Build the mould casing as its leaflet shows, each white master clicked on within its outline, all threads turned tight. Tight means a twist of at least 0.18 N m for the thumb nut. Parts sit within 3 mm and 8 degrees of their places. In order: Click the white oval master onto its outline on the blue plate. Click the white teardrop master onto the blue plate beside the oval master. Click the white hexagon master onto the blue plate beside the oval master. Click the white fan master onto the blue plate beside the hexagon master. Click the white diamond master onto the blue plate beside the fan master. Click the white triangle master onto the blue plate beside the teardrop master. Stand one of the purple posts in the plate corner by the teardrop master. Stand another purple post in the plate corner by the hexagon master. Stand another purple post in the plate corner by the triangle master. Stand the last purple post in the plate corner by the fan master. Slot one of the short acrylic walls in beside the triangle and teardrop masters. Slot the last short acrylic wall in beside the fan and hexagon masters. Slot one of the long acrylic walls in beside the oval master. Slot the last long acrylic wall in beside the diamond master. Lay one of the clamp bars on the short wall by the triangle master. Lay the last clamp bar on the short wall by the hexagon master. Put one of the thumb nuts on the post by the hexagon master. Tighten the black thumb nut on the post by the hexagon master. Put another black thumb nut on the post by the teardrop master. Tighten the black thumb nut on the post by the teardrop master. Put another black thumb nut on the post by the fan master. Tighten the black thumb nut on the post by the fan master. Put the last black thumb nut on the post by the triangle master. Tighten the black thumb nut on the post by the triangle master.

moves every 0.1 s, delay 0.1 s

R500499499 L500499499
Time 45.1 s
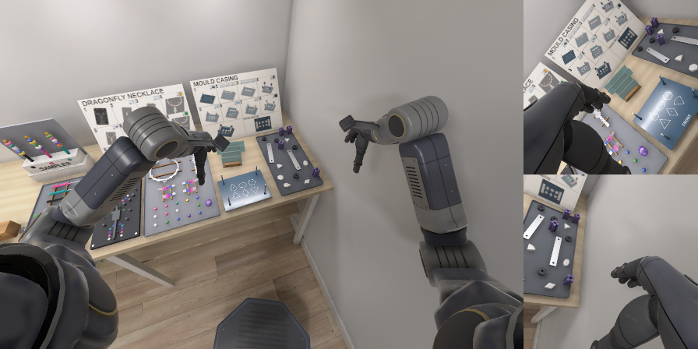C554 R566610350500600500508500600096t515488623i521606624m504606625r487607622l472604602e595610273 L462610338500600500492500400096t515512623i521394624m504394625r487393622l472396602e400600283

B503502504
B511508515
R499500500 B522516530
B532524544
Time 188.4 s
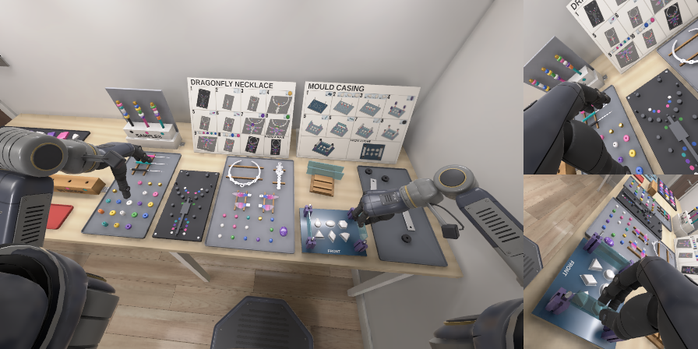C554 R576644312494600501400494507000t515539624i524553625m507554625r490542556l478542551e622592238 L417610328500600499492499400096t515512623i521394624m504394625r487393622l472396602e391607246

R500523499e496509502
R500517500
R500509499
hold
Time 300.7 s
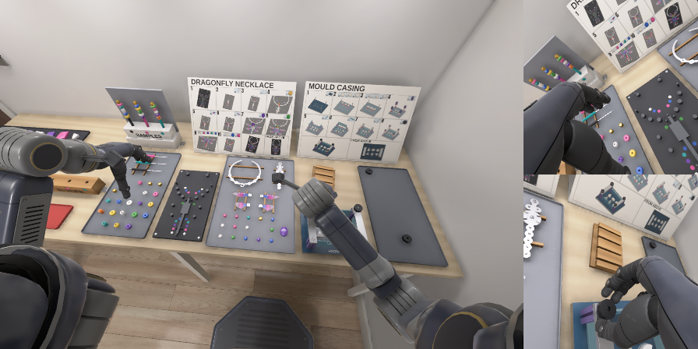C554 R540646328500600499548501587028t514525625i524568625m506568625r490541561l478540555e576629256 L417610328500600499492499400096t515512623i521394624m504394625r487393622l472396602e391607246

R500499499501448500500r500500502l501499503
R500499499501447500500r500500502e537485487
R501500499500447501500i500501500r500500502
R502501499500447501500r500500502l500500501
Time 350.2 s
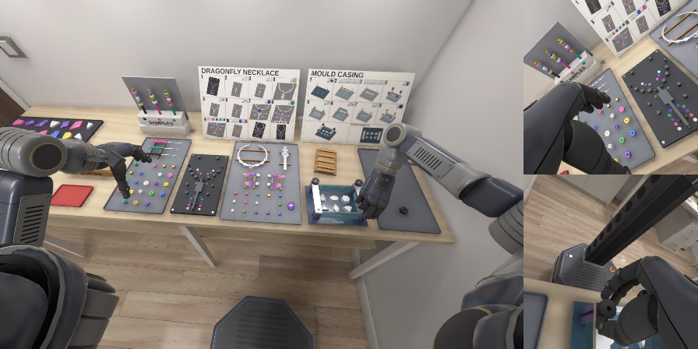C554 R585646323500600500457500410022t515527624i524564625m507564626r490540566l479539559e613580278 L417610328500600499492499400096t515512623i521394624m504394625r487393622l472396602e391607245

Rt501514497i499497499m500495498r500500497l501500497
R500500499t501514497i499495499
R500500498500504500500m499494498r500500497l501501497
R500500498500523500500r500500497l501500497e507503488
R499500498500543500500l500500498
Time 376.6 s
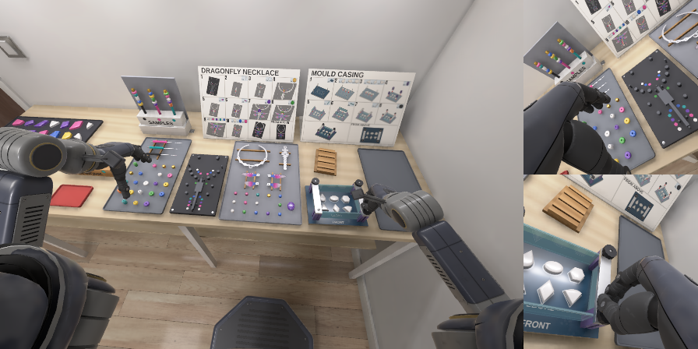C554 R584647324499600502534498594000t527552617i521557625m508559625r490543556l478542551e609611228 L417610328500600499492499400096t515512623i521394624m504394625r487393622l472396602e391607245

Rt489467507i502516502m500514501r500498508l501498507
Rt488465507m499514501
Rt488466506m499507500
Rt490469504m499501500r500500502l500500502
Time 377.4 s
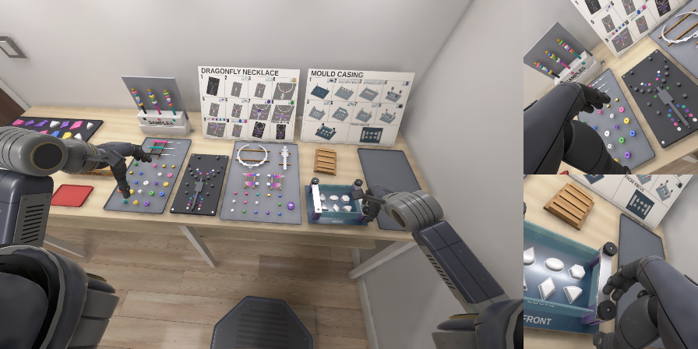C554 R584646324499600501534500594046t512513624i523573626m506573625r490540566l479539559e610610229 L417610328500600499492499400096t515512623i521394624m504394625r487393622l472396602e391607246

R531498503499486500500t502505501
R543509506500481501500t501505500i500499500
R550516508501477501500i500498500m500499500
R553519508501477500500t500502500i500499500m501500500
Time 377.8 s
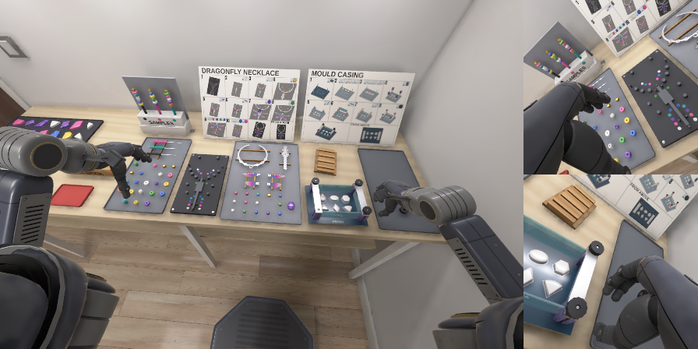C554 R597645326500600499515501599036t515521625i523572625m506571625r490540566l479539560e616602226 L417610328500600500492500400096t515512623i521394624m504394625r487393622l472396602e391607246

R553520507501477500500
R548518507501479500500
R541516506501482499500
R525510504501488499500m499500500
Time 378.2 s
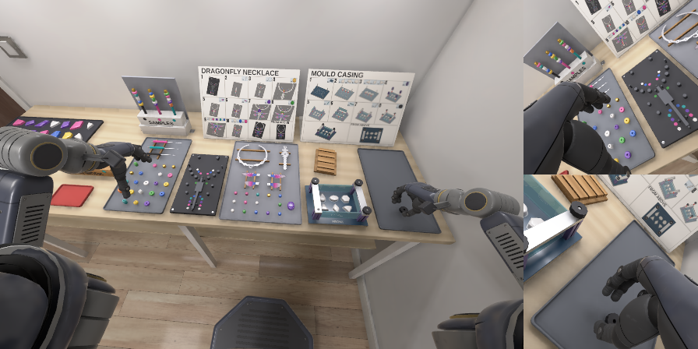C554 R619654330499600499481501598034t515522625i523570625m507571625r490540566l479539560e620595228 L417610328500600499492500400096t515512623i521394624m504394625r487393622l472396602e391607246

R508503501501495500500
R500500499
hold
hold
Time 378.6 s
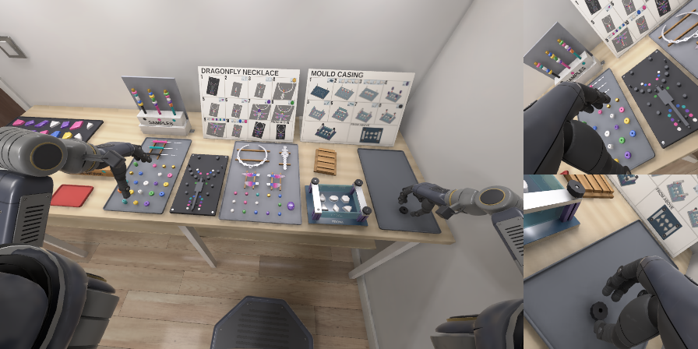C554 R625656331499600500471500596034t515522625i523570625m506571625r490540566l479539560e620596232 L417610328500600499492499400096t515512623i521394624m504394625r487393622l472396602e391607246

hold
hold
R499499500
hold
hold
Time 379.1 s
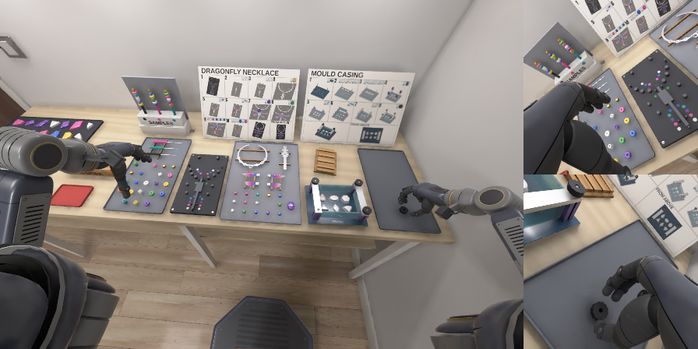C554 R625656331500600500471500596034t515522625i523570625m506571625r490540566l479539560e620596232 L417610328500600499492499400096t515512623i521394624m504394625r487393622l472396602e391607246

R500506501500499499500e500500503
R500513502e499503506
R500515501e497505505
R500512500
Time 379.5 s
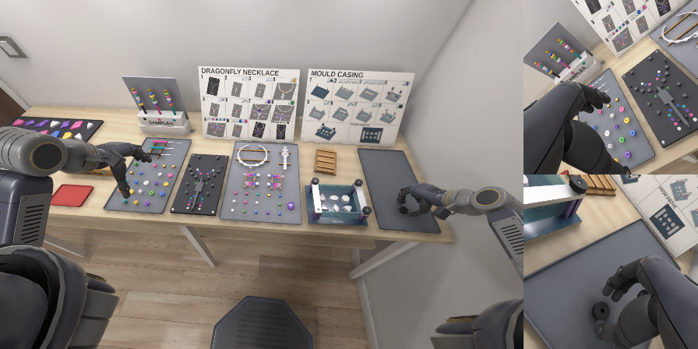C554 R625659332500600500470500595034t515522625i523570625m506571625r490540566l479539560e620596233 L417610328500600500492500400096t515512623i521394624m504394625r487393622l472396602e391607246

R500506499
hold
hold
Rt500506500i500495500m500495500
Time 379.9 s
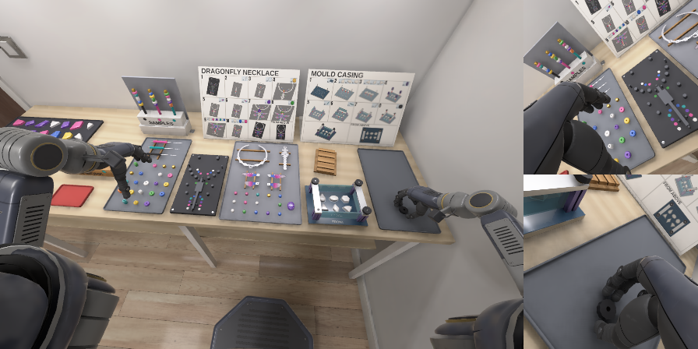C554 R625663332500600500470500595034t515522625i523570625m506571625r490540566l479539560e619598234 L417610328500600499492499400096t515512623i521394624m504394625r487393622l472396602e391607246

hold
Rt500506500i500495500m500495500
Rt500505500i500495500m500495500
Rt500505500i500495500m500495500
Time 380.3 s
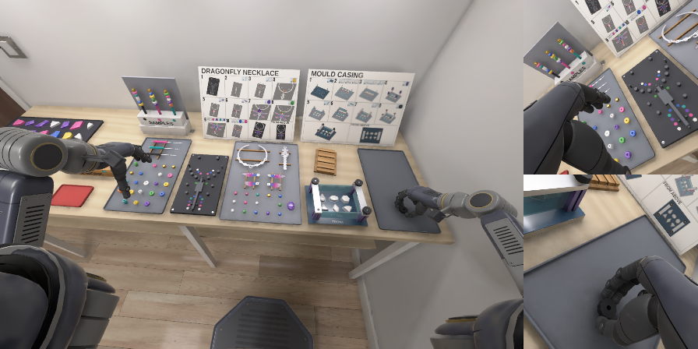C554 R625663332500600500470500595023t515528625i523565625m506566625r490540566l479539560e619598234 L417610328500600499492499400096t515512623i521394624m504394625r487393622l472396602e391607246

Rt500500499i500494500m500499500
Rt500505498i500498499m500498499r500500499
Rt501511497i499497498m500496498r500500497l500500498
Rt501514497i499497498m500495498
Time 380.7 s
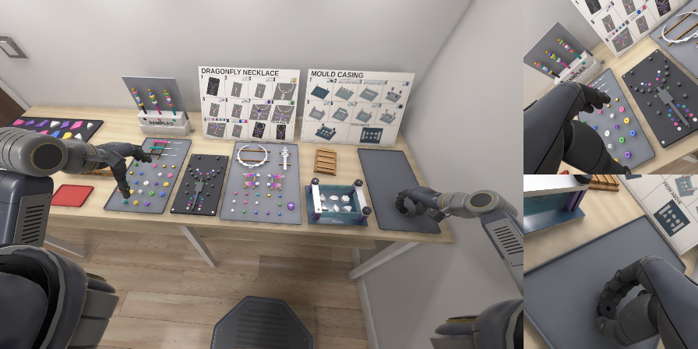C554 R625663332500600500470500595020t515528624i524563626m506564626r490540566l479539560e619598234 L417610328500600499492499400096t515512623i521394624m504394625r487393622l472396602e391607246

Rt501510498m500496498r500500497l501500497
Rr500500497
Ri499495499m500495498r500500497l501501498
Rr500500497l500500498
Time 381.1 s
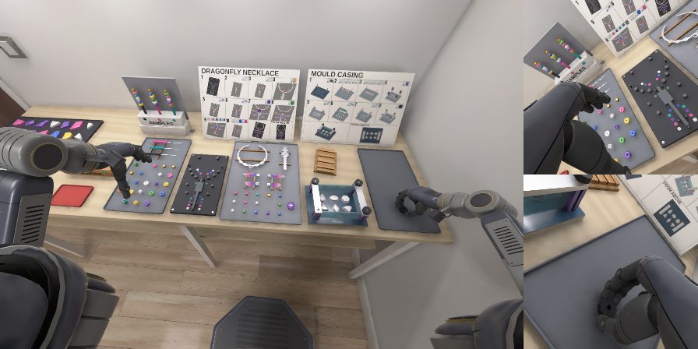C554 R625663332500600500470500595019t515530624i524564625m506564625r490540562l479539556e619598234 L417610328500600499492499400096t515512623i521394624m504394625r487393622l472396602e391607246

Rt501509497r500500497l500500498
Rt501510497l500500498
R497495499500497500500i499494498r500501497l500501498
R491487499500492500500l500501498
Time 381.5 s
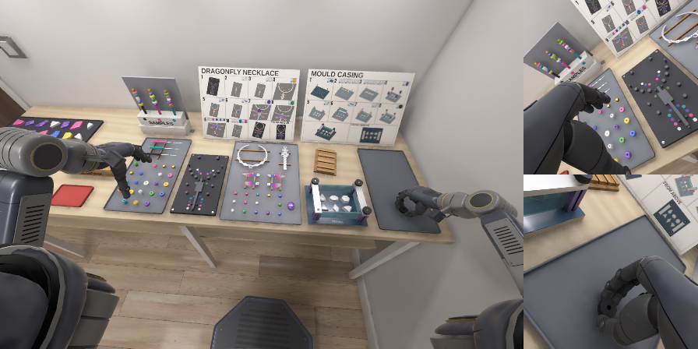C554 R625663332500600500469500595019t515530624i523564625m506564625r491540559l479540554e619598234 L417610328500600499492499400096t515512623i521394624m504394625r487393622l472396602e391607246

R483481498501485500500m500494498l500501498
R476480497500478500500t501511497r499501499
R471481497500473500500l500501499e506490512
R468481497500470500500t501513497r499501499
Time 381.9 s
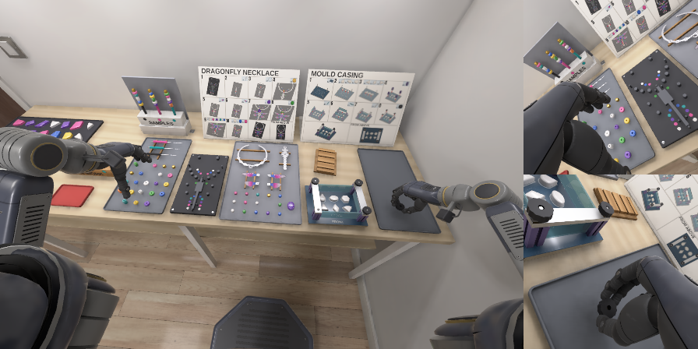C554 R617655331501600500445500584019t515530624i523563625m506564625r490541557l478541552e620596235 L417610328500600500492500400096t515512623i521394624m504394625r487393622l472396602e391607246

R467481497500470500500r500502499
R467481497500470500500
R467482497499470500500i499494498e503488523
R467483496499470500500e502487526
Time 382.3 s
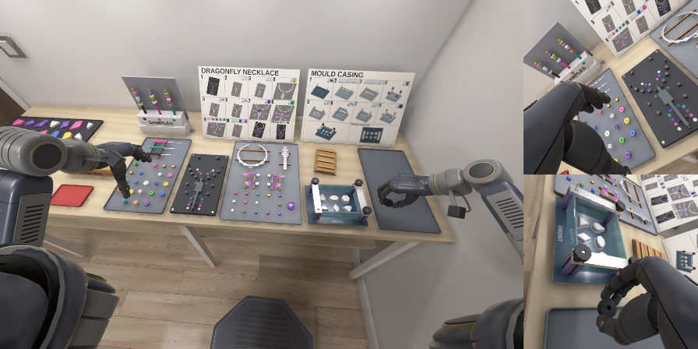C554 R603647330501600501414501550019t515530624i523563625m506564625r490543556l478542551e622592242 L417610328500600499492499400096t515512623i521394624m504394625r487393622l472396602e391607246

R468485496500470500500e500489527
R468488497500470501500e497492529
R467492497499470501500e495492531
R466495497500470500500
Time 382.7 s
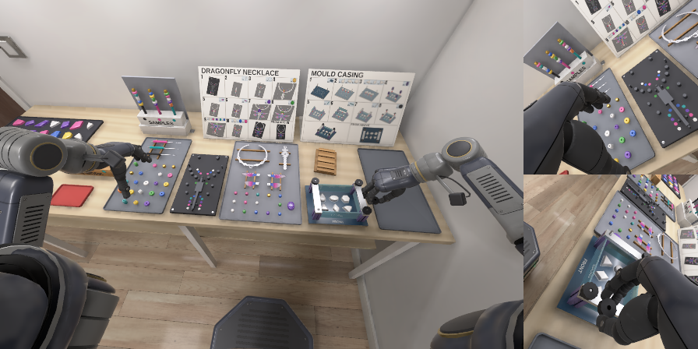C554 R588641329500600500400500506019t515530624i523563625m506564625r490543556l478542551e622587253 L417610328500600499492499400096t515512623i521394624m504394625r487393622l472396602e391607246

R466498496500469500500
R467499496500470500500
R468500496500471500500e486494533
R468500496500470500500e484493534
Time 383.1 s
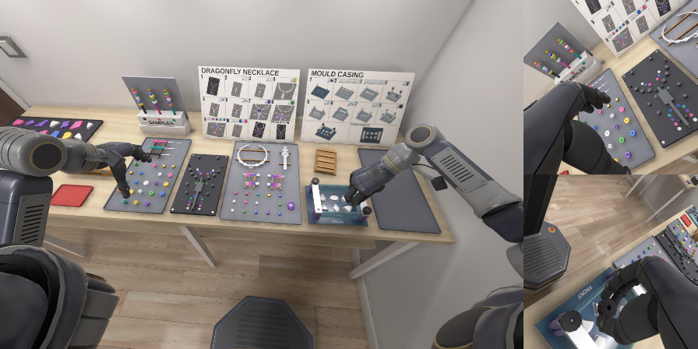C554 R574640328500600501408501460019t515530624i523563625m506564625r490543556l478542551e618585267 L417610328500600499492499400096t515512623i521394624m504394625r487393622l472396602e391607246

R468500496500470500500e481494534
R468500497499471500500
R468501497500471500500
R468501496500470500500
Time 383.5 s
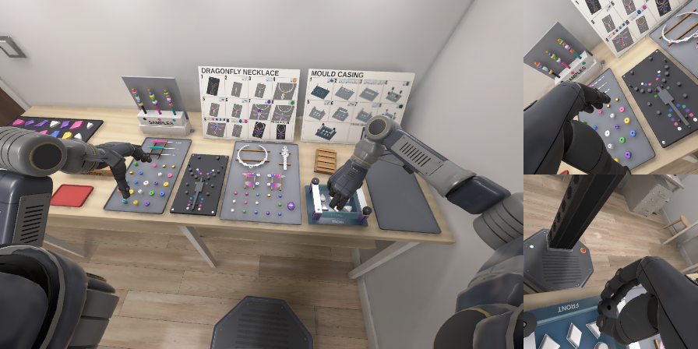C554 R559641326500600500435500424019t515530624i523563625m506564625r490543556l478542551e610583281 L417610328500600499492499400096t515512623i521394624m504394625r487393622l472396602e391607246

R471501496500472500500e474494528
R475502497500477500500
R483502497500485500500
R493501498500493500500
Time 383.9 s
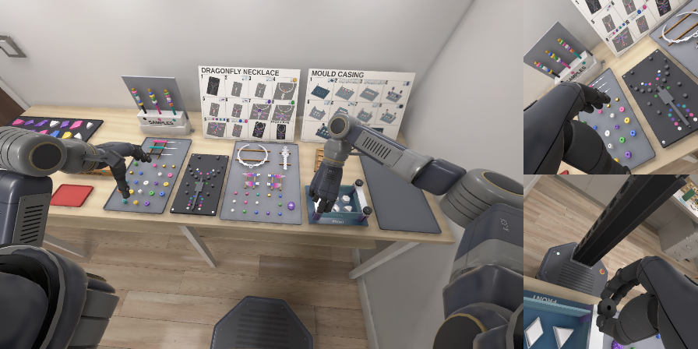C554 R547641325500600500469500405019t515530624i523563625m506564625r490543556l478542551e599581292 L417610328500600499492499400096t515512623i521394624m504394625r487393622l472396602e391607245

hold
hold
hold
hold
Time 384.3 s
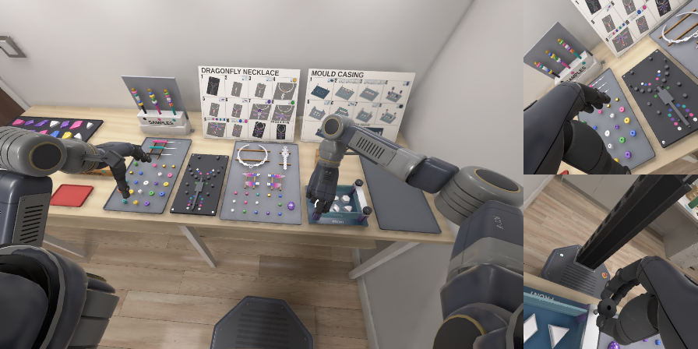C554 R546642325500600500473500404019t515530624i523563625m506564625r490543556l478542551e597581294 L417610328500600499492500400096t515512623i521394624m504394625r487393622l472396602e391607245

R501503499
R502506499
R502507499
R501506499
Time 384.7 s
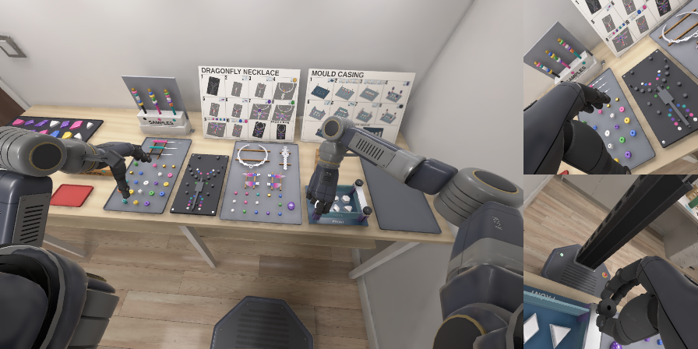C554 R547643325500600500472500404019t515530624i523563625m506564625r490543556l478542551e597582294 L417610328500600499492499400096t515512623i521394624m504394625r487393622l472396602e391607245

R501504499501501500500
hold
hold
hold
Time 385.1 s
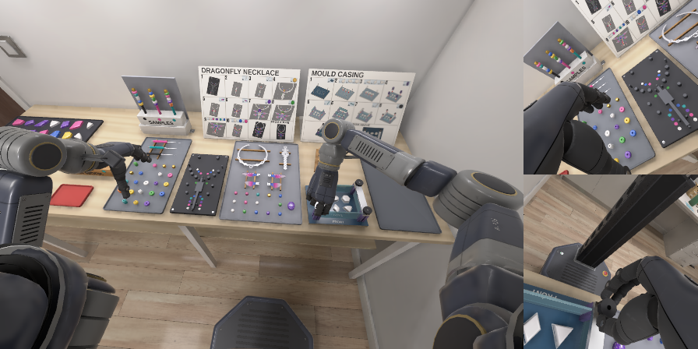C554 R547645325500600501472501404019t515531624i523563625m506564625r490543556l478542551e597583293 L417610328500600499492500400096t515512623i521394624m504394625r487393622l472396602e391607246

hold
hold
R502499499
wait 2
R501501499
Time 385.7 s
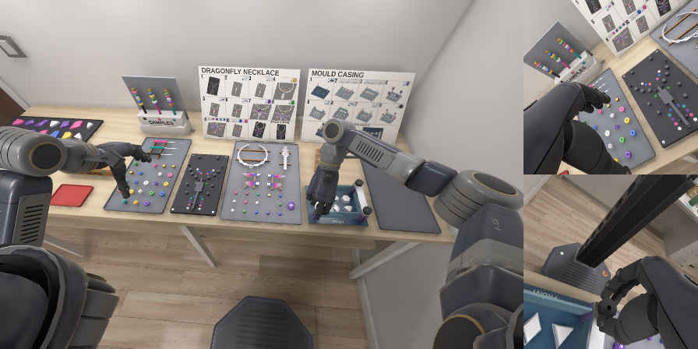C554 R547645325500600501472501404019t515531624i523563625m506564625r490543556l478542551e597583293 L417610328500600499492499400096t515512623i521394624m504394625r487393622l472396602e391607246

R501503499t502512496m500493497
R501504499
R501503499500503500500
R502501499500522500500e512505488
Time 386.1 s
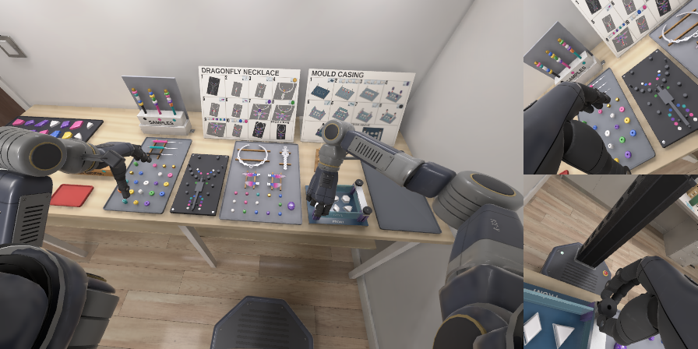C554 R547646325500600501471501404018t515531624i523564625m506565625r490543556l478542551e597583293 L417610328500600499492500400096t515512623i521394624m504394625r487393622l472396602e391607246

R502500499500543500500
R502500498500552501500e530515463
R502500498500554501500
R502500498500554501500e527516452
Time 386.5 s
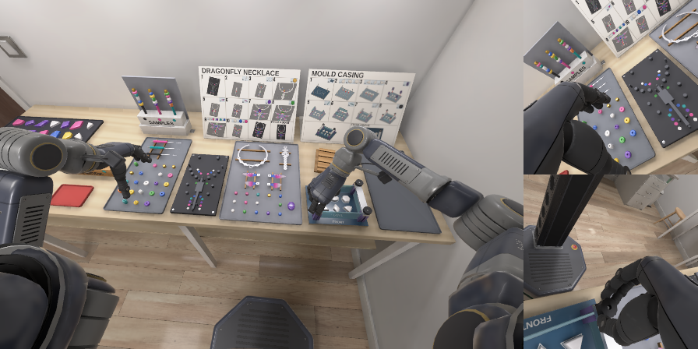C554 R547647325500600500421500439018t514531624i524564625m506565625r490543556l478542551e606588283 L417610328500600499492499400096t515512623i521394624m504394625r487393622l472396602e391607245

R502499498501554500500t504511497
R502499498501554500500
R501500499500554501500e514511454
R501500498500551501500
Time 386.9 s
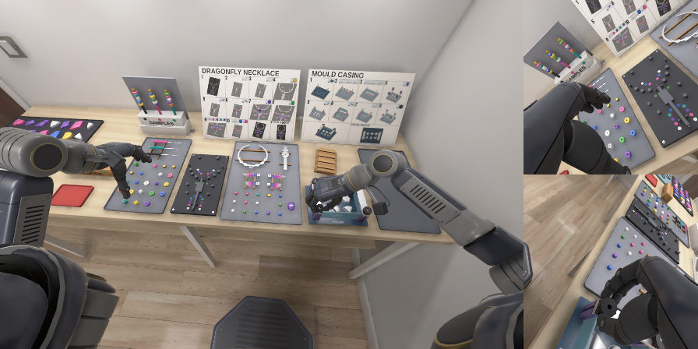C554 R547647324501600500401501516018t516531624i524564625m506565625r490543556l478542551e616595262 L417611328500600499492499400096t515512623i521394624m504394625r487393622l472396602e391607245

R501500498500547500500
R501500498500545500500
R500500498500544500500e487527479
R500500498500546500500
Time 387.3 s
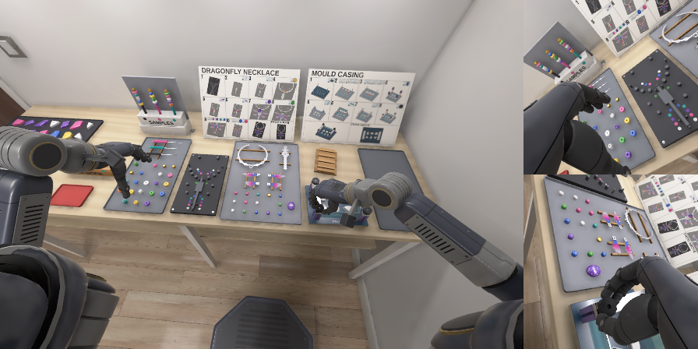C554 R547647324500600500435500576018t516531624i524564625m506565625r490543556l478542551e618599249 L417610328500600499492499400096t515512623i521394624m504394625r487393622l472396602e391607246

R500499498501550500500
R500499499501553500500t501510497i499492498
R500499500500554500500
R500499500500554500500e448531525
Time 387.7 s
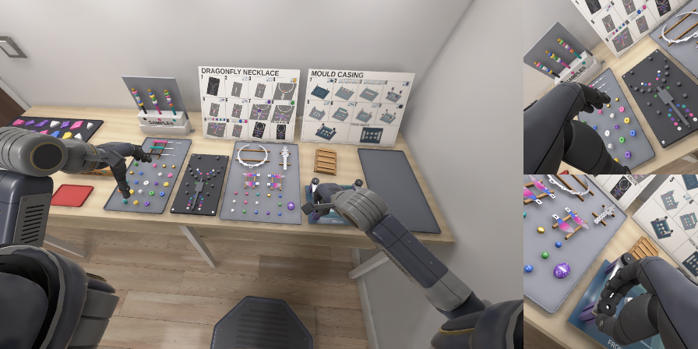C554 R547647325500600500505500600019t517531624i524564625m506564625r490543556l478542551e603617245 L417610328500600499492499400096t515512623i521394624m504394625r487393622l472396602e391607246

R500500499500553500500e456518534
R500500499500547499500t500509498i499496499m500496499e467507537
R500499498500528499500t500503500i500499500m500499500
R501499498500510500500t501499500i500501500m500501500
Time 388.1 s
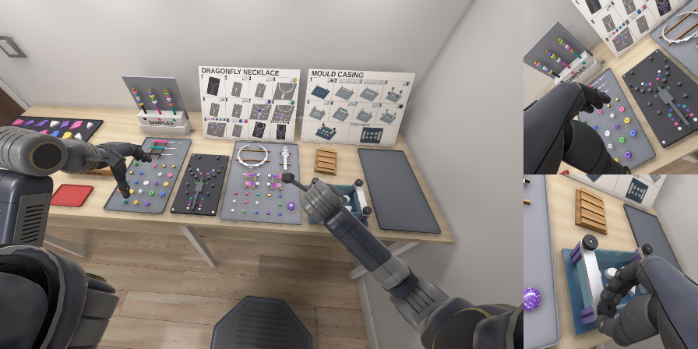C554 R547646325500600501569500572019t515530624i524563625m506564625r490543556l478542551e584626257 L417610328500600499492499400096t515512623i521394624m504394625r487393622l472396602e391607246

Rt501498500i500503500m500502500
Rt501497500i500504500m500503500
R500500499
hold
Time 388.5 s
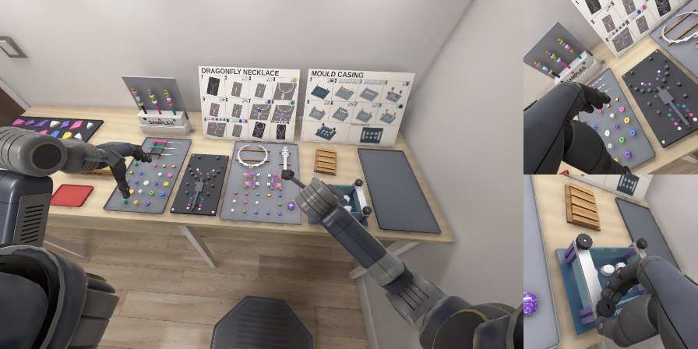C554 R547646325500600501572500569025t516527624i524567625m506567625r490543556l478542551e582626259 L417610328500600500492500400096t515512623i521394624m504394625r487393622l472396602e391607246

R500500500500498500500t500499500r500498504l501498502
R500500499500491500500m500501500r500499503l501497503
R501500499500481500500t499499500i500501500r500498507l500498505
R501499499500467500500r500500504e527493477
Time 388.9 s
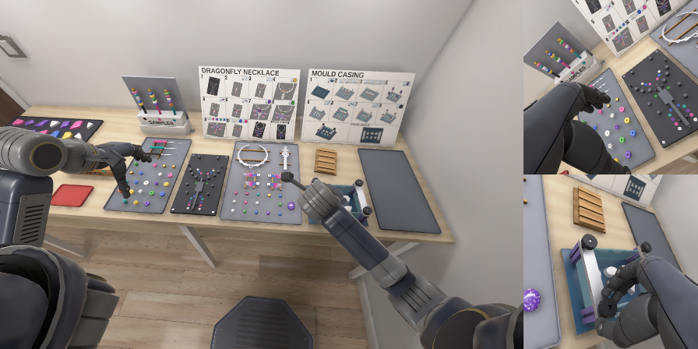C554 R546647325500600500565500576027t516526624i524568625m506568625r490542559l479539553e584626257 L417610328500600499492499400096t515512623i521394624m504394625r487393622l472396602e391607246

R501499498500455500500r500500504l500500503
R502500498501450500500r500500502e548475474
R502500498501448500500r500500502l501500502
R502499498500448500500
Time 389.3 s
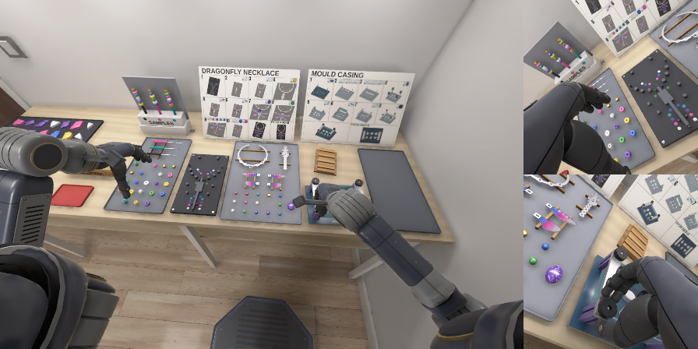C554 R547647325501600500503500600028t515525624i524569625m506569625r490541564l478539557e599620248 L417610328500600500492500400096t515512623i521394624m504394625r487393622l472396602e391607246

R501499498500449501500r500500502l500500502
R501499499500453501500r500499501
R502499500500457501500l500500501
R502498501500457501500r500499501e511471522
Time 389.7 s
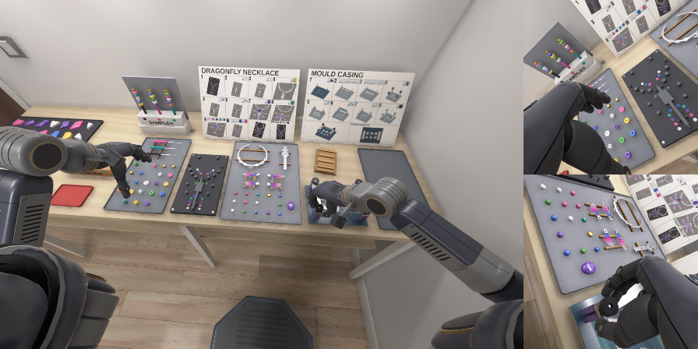C554 R547647324501600500434501575028t515525624i524569625m506569625r490541565l478539559e617600248 L417610328500600499492500400096t515512623i521394624m504394625r487393622l472396602e391607246

R501498502500456501500
R500498501500454501500
R500499500501451501500
R500499500501449500500
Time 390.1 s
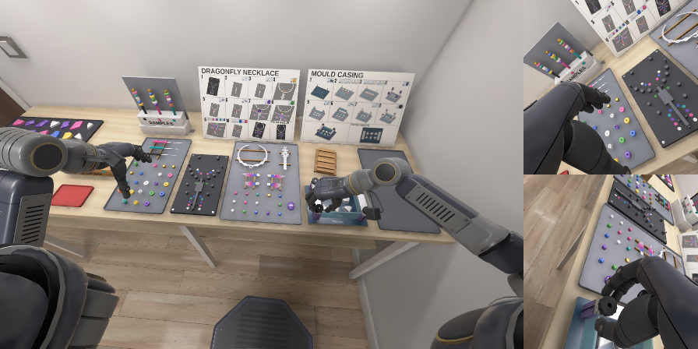C554 R547647325501600500401501517029t515525624i524569625m506569625r490540566l479539560e619592259 L417610328500600499492500400096t515512623i521394624m504394625r487393622l472396602e391607246

R500499500500449500500e480488548
R500499500500449500500
R499500500500449500500e472485546
R499500500500449499500
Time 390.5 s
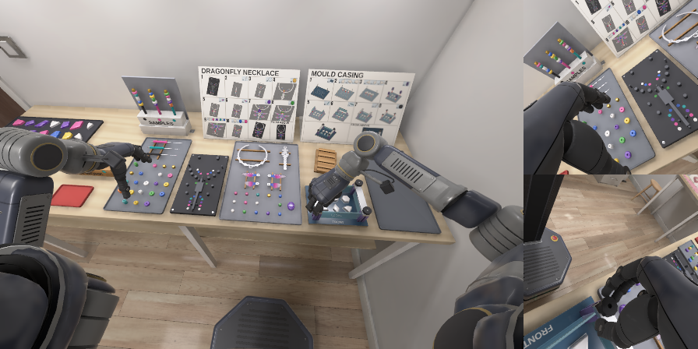C554 R547647325500600501418500443029t515525624i524569625m506569625r490540566l479539560e610588277 L417610328500600499492499400096t515512623i521394624m504394625r487393622l472396602e391607245

R500500500501449499500e467485539
R500500500500459500500
R500499499500479500500
hold
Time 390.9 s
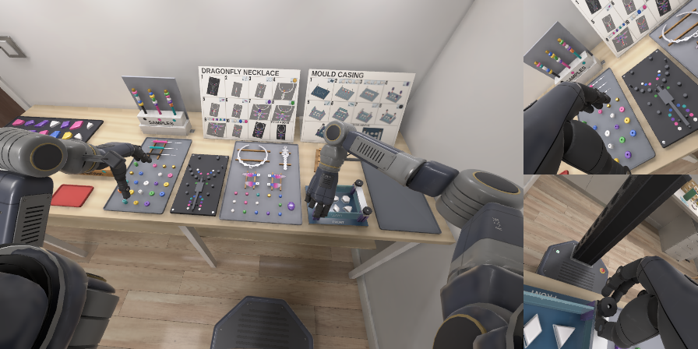C554 R547647325500600500470500404029t515525624i524569625m506569625r490540566l479539560e598582293 L417611328500600499492499400096t515512623i521394624m504394625r487393622l472396602e391607245

hold
Rt500505500i500495500m500495500
hold
Rt500505500i500495500m500495500
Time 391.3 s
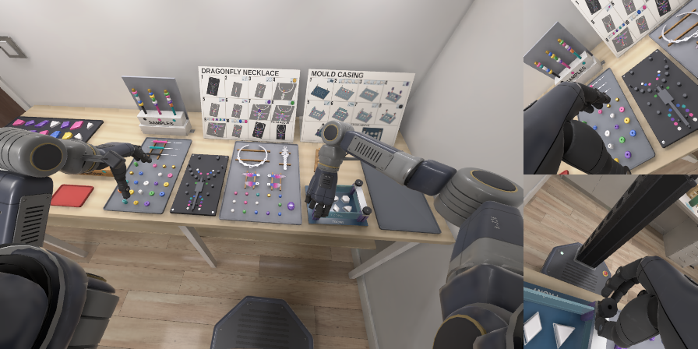C554 R547647325500600500472500404024t515528625i524566625m506567626r490540566l479539560e597582294 L417610328500600500492500400096t515512623i521394624m504394625r487393622l472396602e391607245

Rt500501500i499499500m500498499
Rt500505498i499498499m500497498r500500498l500500499
R501500500t501509497i499496498m500495497r500500497l501500497
R501500500500510500500t501510497
R501500499500531500500i499495499m500493498r500500497l501501497e519507482
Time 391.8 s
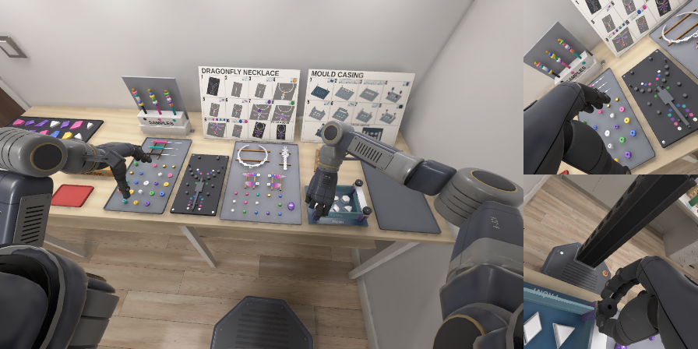C554 R547647325500600500472500404020t515531624i524565625m506566625r490540565l479539558e597582294 L417610328500600499492499400096t515512623i521394624m504394625r487393622l472396602e391607245

R501499498500547500500t501509498i499494499r500500497l501500497
R501499498500553500500t500508498r500500497l500500498e532514460
R501499498501554501500t500507498i499496499m499495498r500500497l500500498
R501499498501553501500t501509498i499495499m499494498r500500497l500500498e527513452
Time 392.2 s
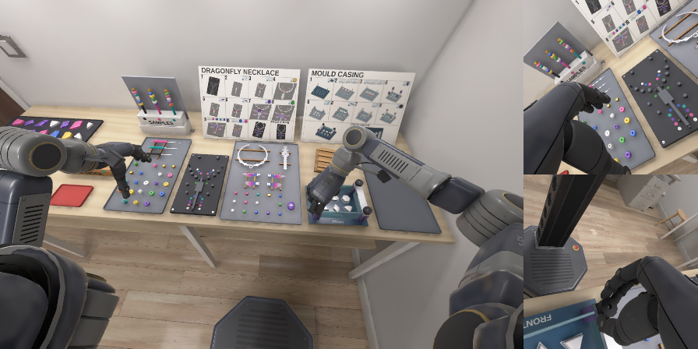C554 R547647325501600500422501438019t515531624i524564625m507566625r491540561l479539555e608586282 L417610328500600499492500400096t515512623i521394624m504394625r487393622l472396602e391607246

R501499499500553501500t501510497l500501498
R501500499500554500500i499494498m500493498r500501498l500501498e518508454
R500500499500552500500e511512457
R500499499501548500500t501508498i499494498m500494498r499501499l500501499e503518463
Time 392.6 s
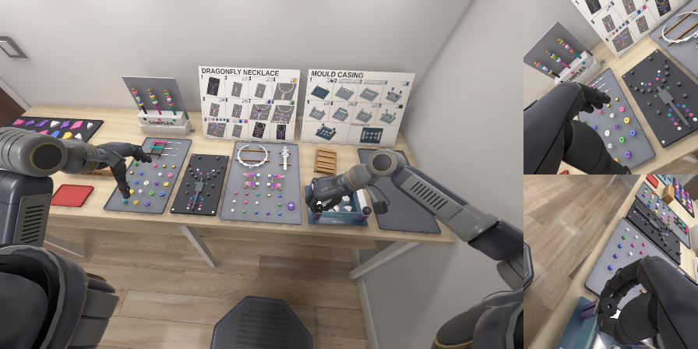C554 R547647325501600500401501515019t515532624i524564625m506566625r491540558l479540552e618591262 L417610328500600499492499400096t515512623i521394624m504394625r487393622l472396602e391607246

R500500499501545500500t501510497m500493497r499501499l500501499
R500500499500544501500
R500499499500544501500m500494498r500501499e482532482
R499499499500547500500r500501499
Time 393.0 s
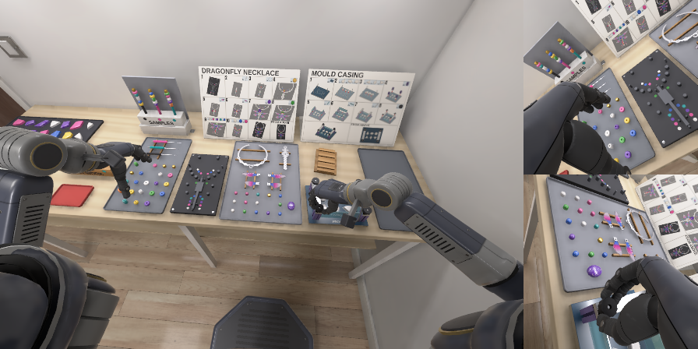C554 R547647324500600500434500575019t515531624i524564625m506565625r490541557l478541551e617599248 L417610328500600499492499400096t515512623i521394624m504394625r487393622l472396602e391607246

R499499500500551499500
R500499500500553499500
R500499500500554500500
R500499500500553500500e450527527
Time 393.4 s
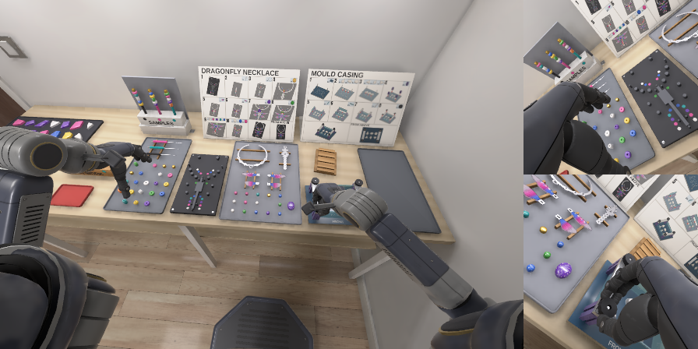C554 R546647325500600500503500600019t515531624i524564625m507565625r490542556l478541551e601618246 L417610328500600499492499400096t515512623i521394624m504394625r487393622l472396602e391607246

R500500500500551499500
R500500499500540499500t501506499i500498500m500497499
R500499499499520499500t500501500i500501500m500499500
Rt501499500i500502500m500501500
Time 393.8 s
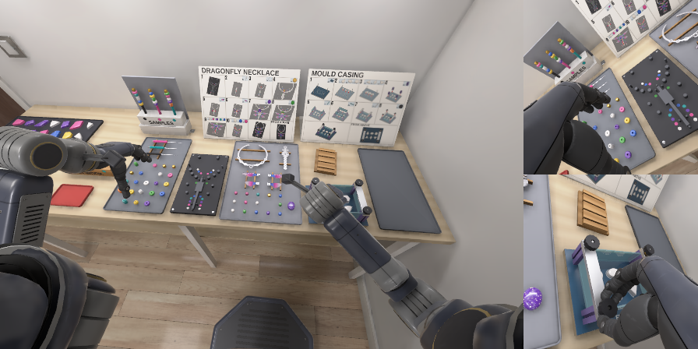C554 R546647325499600501569500573019t514530624i524563625m506565625r490542556l478541551e582627256 L417610328500600499492499400096t515512623i521394624m504394625r487393622l472396602e391607246

Rt501497500i500503500m500502500
R501500498i500503500m500503500
hold
Rt500498500r500499502l500499502
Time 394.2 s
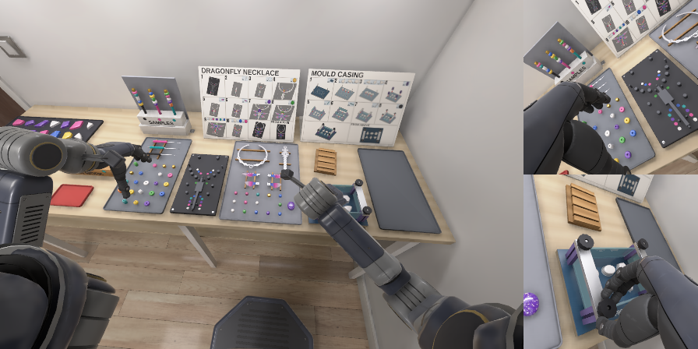C554 R546646325500600501572500569024t515528624i524566625m507567626r490542556l478541551e581627258 L417610328500600499492500400096t515512623i521394624m504394625r487393622l472396602e391607246

R501500499500491500500i500501500r500498506l501498505
R501500499500472500500l500499504
R501500498500456500500i500501500l500499502
R501499498501449500500r500500502l500500502
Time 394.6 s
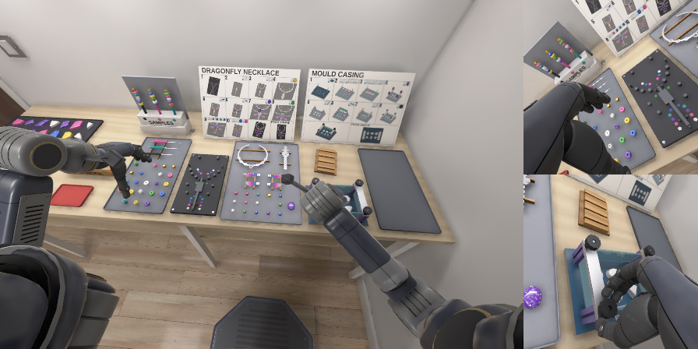C554 R547647325500600500557500582028t515526624i524568625m507569626r490540561l479540555e584627253 L417610328500600499492499400096t515512623i521394624m504394625r487393622l472396602e391607246

R502498498501447500500r500500502
R502499498500447500500r500500502
R501500498500447501500r500500502l500500502
R501500499500449501500r500500502
